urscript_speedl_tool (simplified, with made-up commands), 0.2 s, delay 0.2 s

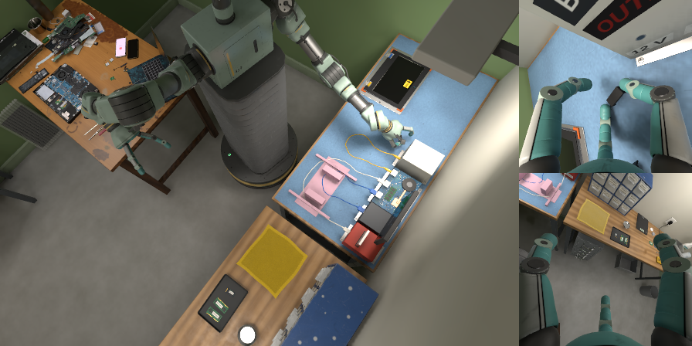R -488 927 372, 53 63 -57, -69 -8 -72, 142, tips 0 -82 147, 71 41 147, -71 41 147. L 531 1351 612, 70 72 0, -37 35 -86, 47, tips 0 32 147, 27 -16 146, -27 -16 146. Base. Camera 1379, -10 94 32, 99 11 0

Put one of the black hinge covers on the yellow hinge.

right: speedl(in_tool([0.000, 0.000, 0.000, 0.00, 0.00, 0.00]), a=5)
right: rq_move(0)
right: set_thumb([0.000, 0.000, 0.000])
right: set_index([0.000, 0.000, 0.000])
right: set_middle([0.000, 0.000, 0.000])
left: speedl(in_tool([0.000, 0.000, 0.000, 0.00, 0.00, 0.00]), a=5)
left: rq_move(179)
left: set_thumb([0.000, -0.024, 0.001])
left: set_index([-0.017, 0.011, 0.000])
left: set_middle([0.016, 0.011, 0.000])
set_base([0.000, 0.000, 0.00])
